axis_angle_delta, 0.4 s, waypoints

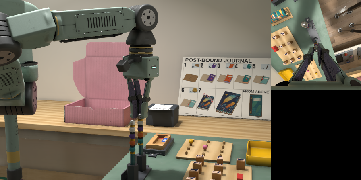R 628 -32 170, 0 0 -100, -93 37 0, 11. Camera 898 -979 369, -28 95 -14, 96 29 0

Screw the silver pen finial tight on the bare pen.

position: 0.0 0.0 0.0; rotation: -0.51 0.27 0.82 0.1; gripper: 2.7
